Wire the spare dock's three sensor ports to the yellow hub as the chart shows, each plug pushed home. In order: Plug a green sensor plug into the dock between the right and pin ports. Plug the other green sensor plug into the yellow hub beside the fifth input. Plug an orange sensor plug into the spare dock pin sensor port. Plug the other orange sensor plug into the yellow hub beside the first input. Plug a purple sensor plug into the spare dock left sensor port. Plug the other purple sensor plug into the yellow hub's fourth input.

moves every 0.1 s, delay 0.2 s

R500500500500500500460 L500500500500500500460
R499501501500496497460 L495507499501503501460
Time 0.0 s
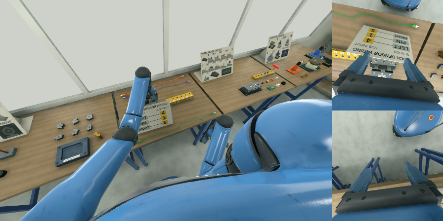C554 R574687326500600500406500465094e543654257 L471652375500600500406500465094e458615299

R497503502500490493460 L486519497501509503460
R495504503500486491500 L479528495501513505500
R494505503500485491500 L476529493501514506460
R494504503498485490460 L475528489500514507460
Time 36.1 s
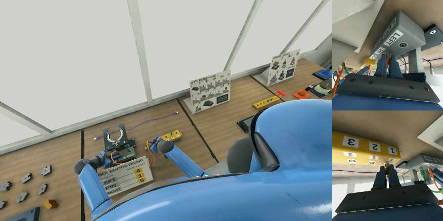C554 R470708329446575539443502418013e558653252 L420708309545577546429500570013e446654224

R501498500 L500498500
hold
hold
R501498500501500500517 L499498500500500500517
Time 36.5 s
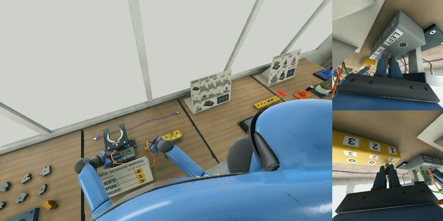C554 R471707328448577537443501418013e559653250 L421708307545578544429501571013e448654222

L499498500500500500500
R501498500500500500500
hold
hold
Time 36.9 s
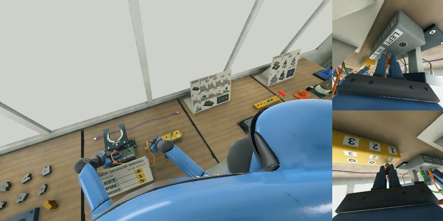C554 R471708328448576538443502418013e559653251 L421708308544578544429501570023e447654222

hold
R502499498 L495499498
R506497496 L485498494
R510495495501500499500 L474496489499500501500
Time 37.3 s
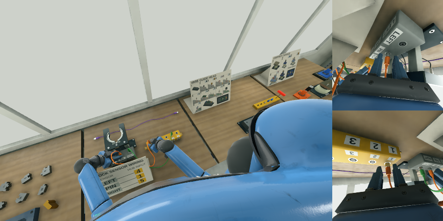C554 R471707328447576538443501418030e558653251 L420707308544578544429501570030e447654223

R513493496502499498500 L466496484497499502500
R515491501503497495500 L460497479494499504500
R516489508506496492500 L457499475491498506500
R516490517508495489500 L459501476489498507500
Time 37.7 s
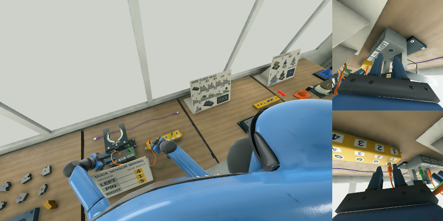C554 R476704327449577539444505417030e561652247 L408706302542580542428501570030e445654225

R514492525508494486500 L464502483487498508500
R513494530507494484500 L471502494488500509500
R513498531507494483500 L476500506490502509500
R513501530506494483500 L481497516493505509500
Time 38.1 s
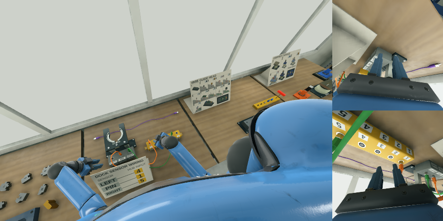C554 R483700335460581543454523414030e559652248 L391706294532590529426504567030e438654230

R514502529505494483500 L484495524495507508500
R515502529504494482500 L487494529497507508500
R516503529503494482500 L489493531497507508500
R516502530502494482500 L491493530496506508500
